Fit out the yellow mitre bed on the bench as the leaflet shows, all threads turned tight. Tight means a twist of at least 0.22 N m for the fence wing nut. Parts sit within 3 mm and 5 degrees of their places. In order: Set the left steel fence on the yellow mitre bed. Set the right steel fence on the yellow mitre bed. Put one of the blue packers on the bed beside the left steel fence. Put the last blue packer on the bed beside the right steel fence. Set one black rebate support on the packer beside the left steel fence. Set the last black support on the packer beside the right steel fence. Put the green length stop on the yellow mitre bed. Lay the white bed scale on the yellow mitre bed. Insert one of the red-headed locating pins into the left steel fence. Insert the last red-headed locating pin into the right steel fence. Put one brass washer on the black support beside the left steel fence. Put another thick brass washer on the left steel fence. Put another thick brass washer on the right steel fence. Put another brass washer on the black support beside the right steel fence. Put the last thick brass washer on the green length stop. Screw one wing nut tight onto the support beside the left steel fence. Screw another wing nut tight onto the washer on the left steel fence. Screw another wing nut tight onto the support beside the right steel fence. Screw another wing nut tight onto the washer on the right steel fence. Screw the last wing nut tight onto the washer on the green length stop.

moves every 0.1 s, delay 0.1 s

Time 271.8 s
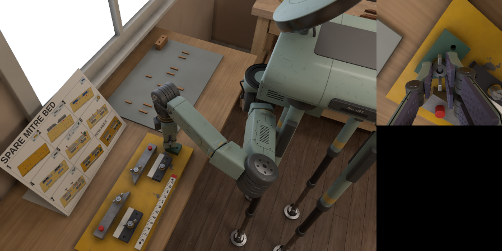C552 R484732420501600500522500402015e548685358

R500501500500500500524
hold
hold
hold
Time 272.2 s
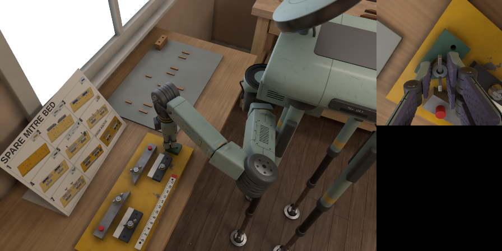C552 R484733420501600500522500402022e548686358

hold
hold
hold
R501497498
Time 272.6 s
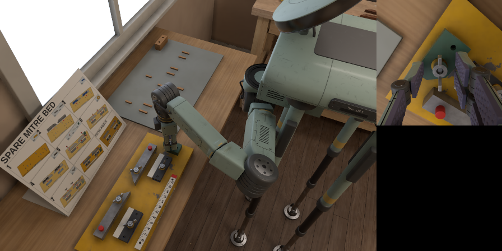C552 R484732420501600500522500402039e548686358

R503496497500499501500
R514497497500494501500
R525499495500489500500
R523499486500487500500e533497497
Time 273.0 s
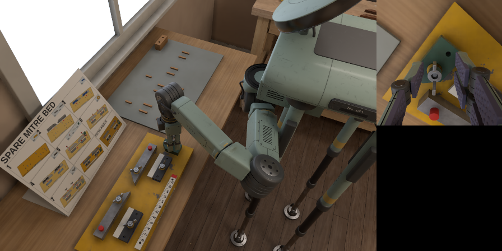C552 R488731418500600500528500404039e551685357

R512500477500486500500
R498500475500486499500
R485500478500486499500
R476500490499486500500
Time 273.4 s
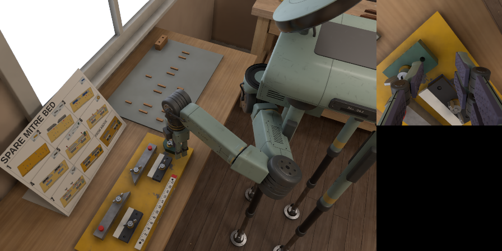C552 R491731410500600501547501412040e563685356

R474500504499486500500
R481500519500486500500
R492500528500487500500
R506500529500487501500
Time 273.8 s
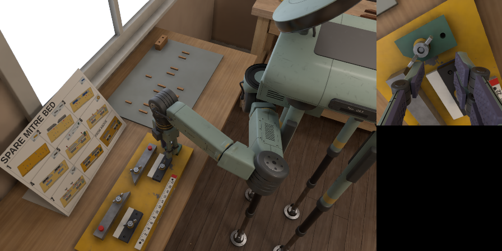C552 R482731413500600500565500424039e554681357

R519500526500486500500
R528500515500486500500
R530500501500487500500
R524500486501487500500
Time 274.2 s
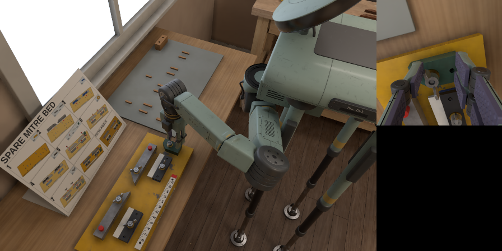C552 R491731422500600499579500439040e553677359

R513500477501487500500
R499500475500486499500
R486500478500486499500e502494502
R476500489500486500500
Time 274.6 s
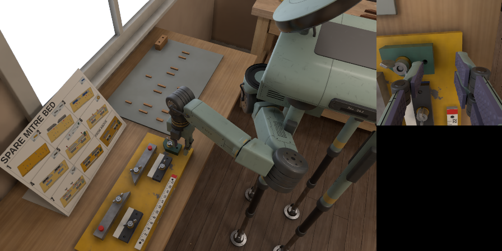C552 R494731413500600500590500457039e565678358

R473500503500487500500
R479500518499487500500
R488500529499486501500
R502500532500486501500
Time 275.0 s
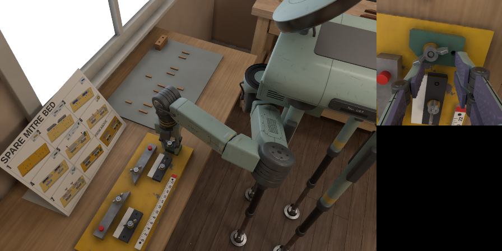C552 R484731416501600500597499476039e556673359

R515500528500487500500
R525500518501487500500e507504498
R528499503501487500500e519514493
R524500488501486500500e529511494
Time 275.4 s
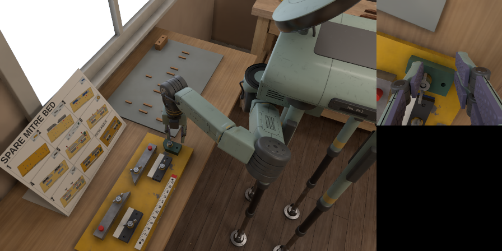C552 R491731426500600500600500497040e553670361

R514500478500486500500e531505496
R500500475500487499500
R487500477500487499500
R476500488500486500500
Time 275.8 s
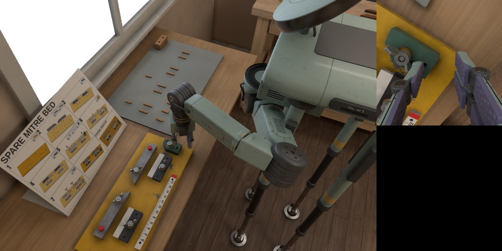C552 R495731417500600500598500517039e564673359

R471500502499486500500
R475500517499487500500e465492506
R483500528500487501500e465502504
R497500532500486501500e473502504
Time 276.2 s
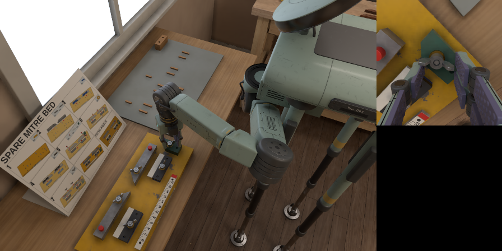C552 R484731420501600500593499538039e554670361

R510500528500486500500
R521500517501487500500
R526500504501487501500
R524500489500486500500
